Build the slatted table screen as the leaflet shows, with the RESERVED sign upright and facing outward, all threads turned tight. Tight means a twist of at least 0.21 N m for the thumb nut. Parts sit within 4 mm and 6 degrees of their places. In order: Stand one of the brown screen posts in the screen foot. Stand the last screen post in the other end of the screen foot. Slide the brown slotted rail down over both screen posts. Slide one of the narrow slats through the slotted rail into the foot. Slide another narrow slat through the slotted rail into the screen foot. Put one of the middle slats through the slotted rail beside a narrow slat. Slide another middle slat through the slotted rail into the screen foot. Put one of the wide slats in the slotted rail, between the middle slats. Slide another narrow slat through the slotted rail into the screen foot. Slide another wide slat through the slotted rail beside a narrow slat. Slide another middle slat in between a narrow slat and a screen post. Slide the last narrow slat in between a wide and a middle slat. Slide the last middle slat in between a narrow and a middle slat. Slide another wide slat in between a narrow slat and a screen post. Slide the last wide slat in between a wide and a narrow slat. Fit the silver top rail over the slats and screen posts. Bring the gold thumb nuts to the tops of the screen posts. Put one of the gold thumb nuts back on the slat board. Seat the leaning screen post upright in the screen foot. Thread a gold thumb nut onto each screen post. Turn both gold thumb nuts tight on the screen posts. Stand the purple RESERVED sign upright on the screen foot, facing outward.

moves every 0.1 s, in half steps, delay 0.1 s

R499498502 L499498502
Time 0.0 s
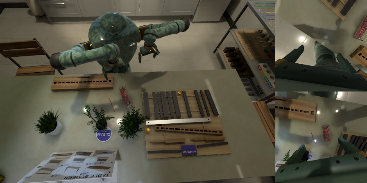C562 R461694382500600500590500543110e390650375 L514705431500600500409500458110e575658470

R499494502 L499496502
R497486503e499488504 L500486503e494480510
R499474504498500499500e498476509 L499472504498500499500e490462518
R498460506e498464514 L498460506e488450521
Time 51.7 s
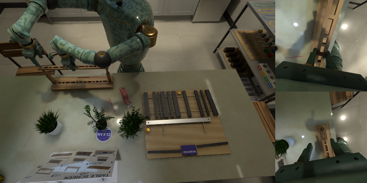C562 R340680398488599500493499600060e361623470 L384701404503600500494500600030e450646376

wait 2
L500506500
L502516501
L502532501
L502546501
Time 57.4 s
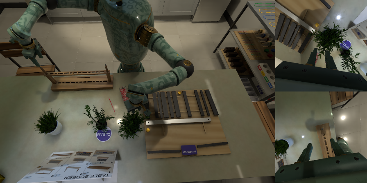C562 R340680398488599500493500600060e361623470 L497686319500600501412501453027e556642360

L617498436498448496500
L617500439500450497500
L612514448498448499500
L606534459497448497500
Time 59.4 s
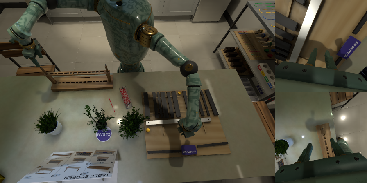C562 R340680398488599500493499600060e361623470 L569737302501600500533500405027e566651367

B494506496
B489511494
B485515492
B481519489
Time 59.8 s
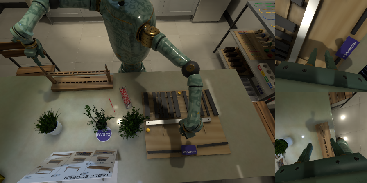C562 R343680400488599500494499600060e365623471 L572737301501600500531500405027e568651367

L502498501 B478523487
B475527485
B471530484
B469532482
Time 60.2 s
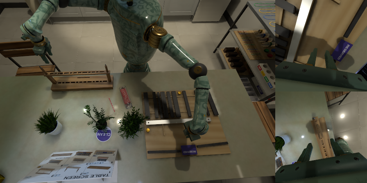C562 R355680405488599500498499600060e378623475 L579737297501600500528500404027e577651363

B468533482
B467535481
B467535481
B467534481
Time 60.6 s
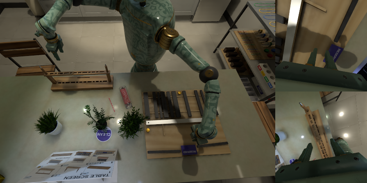C562 R371680412488599501504500600060e397623480 L589737292501600500522500403027e590651358

B467533481
B469532482
B472530484
B474527485
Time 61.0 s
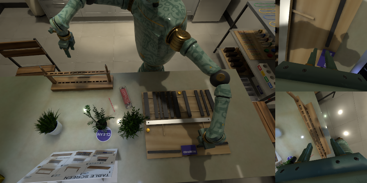C562 R387680418488599501509500600060e417623485 L598737286501600500517500401027e603651352

B477523487
B480520489
B484516491
B489512493
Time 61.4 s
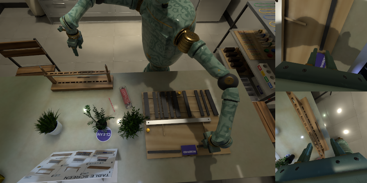C562 R398680421488599502513500599060e432623487 L604737282501600500513500401027e612651347

B494507496
hold
hold
hold
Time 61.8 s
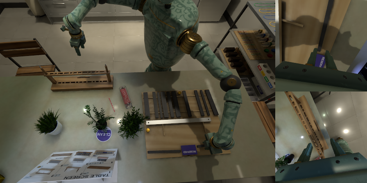C562 R401680422488599502514499599060e436623488 L605737280501600500512500401027e615652345

hold
L502510501
L503522505
L506540505
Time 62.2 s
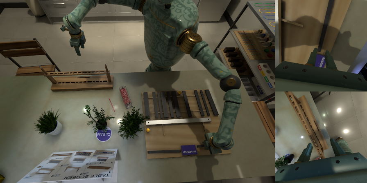C562 R401680422488599502514500599060e436623488 L605739281501600500512500401027e615652345

L508552506499502502500
L506550505
L503542503e473522488
L502528501
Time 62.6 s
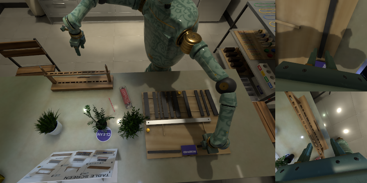C562 R401680422488599502514499599060e436623488 L606749282500600500512500401027e609653342

L503518503
hold
hold
hold
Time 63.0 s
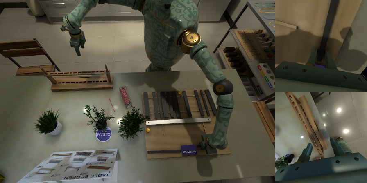C562 R401680422488599502514500599060e436623488 L606752282500600500512500401027e607656341

L500500500500500500473
hold
hold
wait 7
R517494496495494496500 L500488503
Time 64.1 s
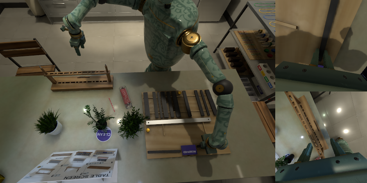C562 R401680422488599502514499599060e436623488 L606753282500600500512500401015e606656341

R539490488492486491476 L500474503
R573480478483472483500 L499450502502502501500
R602474469474462478500 L495430503502510501500
R618468463468456476500 L485412511505526504500
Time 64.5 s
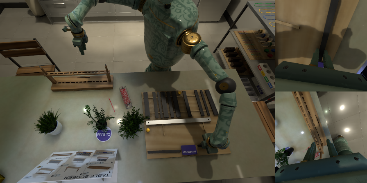C562 R409678419495600495503506600036e435623491 L606747282500600500511500401015e611653343

R626466460464454477500e490510533 L477398517508546506500e551478530
R629464459461454478500e488516529 L469388524509562511500
R627462461457454479500 L465384528511574515500
R624464461455456482500 L463384531510578516500
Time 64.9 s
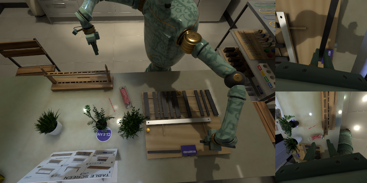C562 R435671411516594472474532591036e433625499 L602726285496600504480503402015e622649350

R623464460455458485500 L459382530509580518500
R615474461461466488500e494534492 L459380530509580521500
R596486464468476491500 L457386532509580521500
R567500470481486494500 L448402540505580522500
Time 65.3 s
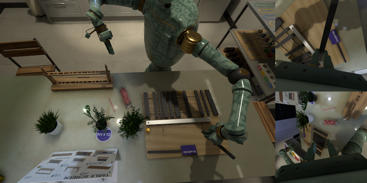C562 R460664402537580453456560567036e431632500 L594701292488598513430500429015e626647353

R537506481491494498500 L435424549503580524500
R515506492497498497500 L417454564502580528500
R504502498 L402480572501578530500
R500500500 L394494578500578531500
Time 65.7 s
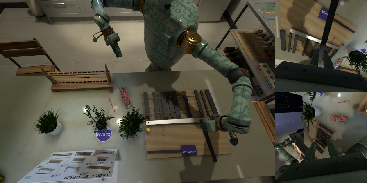C562 R469665398542575448453567558036e431635496 L581684302481596522403486479015e625646353

L395498581498576533500
L393498583497576537500e489510491
L395498581496574539500e483510486
L392498581493574539500
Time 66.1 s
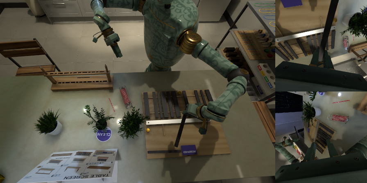C562 R469665398542574448453567558036e431636496 L559684318475592531413465534015e624647352

L391496583491572542500
L392496584489572543500
L393498583488570545500
L393498583487568547500
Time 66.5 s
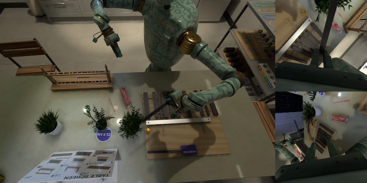C562 R469665398542574448453567558036e431636496 L537683335468586539454450573015e618648347

L395498581487566547500e449490470
L399506579486566548500e445488469
L404518576484564550500e441490471
L411540571482562553500
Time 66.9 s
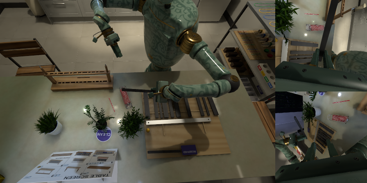C562 R469665398542574448453567558036e431636496 L515683352462579548512453588015e607646341

L417562564480560554500
L428576557479556553500
L438576552480550549500
L452560541485538540500
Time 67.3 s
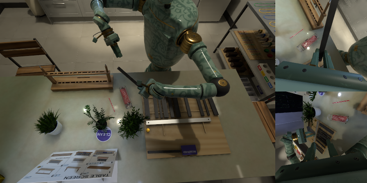C562 R469665398542574448453567558036e431636496 L498695365456571554562480576015e594648336

L471538525491522526500
L488518514495510512500
L498506506
hold
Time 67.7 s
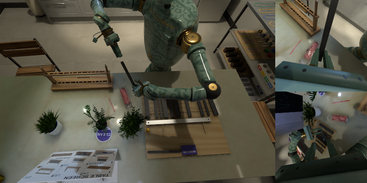C562 R469665398542574448453567558036e431636496 L490704371453567558577500563015e588653335

hold
R504506498
R508512494
R512524486498500499500
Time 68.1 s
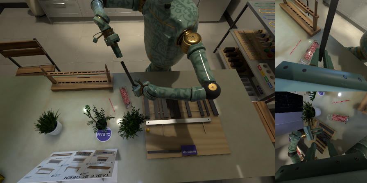C562 R470666397542574448453567558036e431636496 L490704371453567558577500563015e587653335

R516534482
R517540480498500499500
R517540480498498499500
R513528485
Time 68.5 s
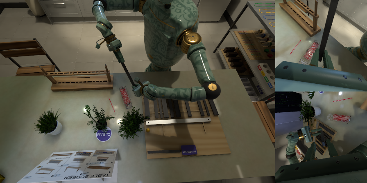C562 R473673393543573448454568557036e431640493 L490704371453567558577500563015e587653335

R508516491498500499464
R505508497
hold
hold
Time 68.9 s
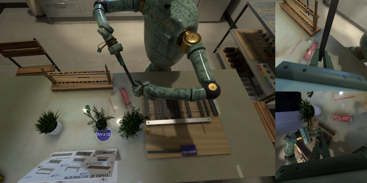C562 R474677392544573447454568557009e432644490 L490704371453567557578500563015e587653335

L499500502502500501514
hold
hold
L502498501
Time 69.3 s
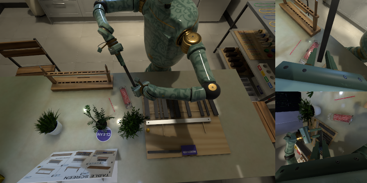C562 R475677391544573447454568557009e432643490 L490704371453567558578500563029e587653335

R499498502 L503496500
R496496502 L508490494
R489496501504504501500e501482498 L513484485
R463488503517510504500 L528476466498498496500
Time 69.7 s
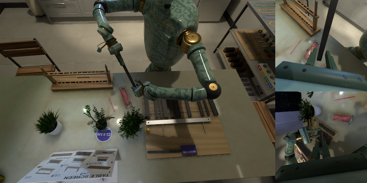C562 R474677392544573448454568557009e432644491 L491703370453567558578500563029e588653335

R434480504532518509500 L544474445496494489500
R405470506545528512500 L560486423493488481500
R384464507552536516500 L572504406491482474500
R376460508553540521500 L578516398490476468500
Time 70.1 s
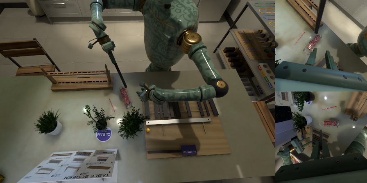C562 R458672393532587462461548579009e434632487 L501699357456573552573495568029e596650337

R374458509550542524500 L580520393487474466500
R379462516546542526500e556476422 L582520391484472466500
R391470523539538525500e549506424 L582522394484472466500
R422488533527526520500e524512460 L581526395485470469500
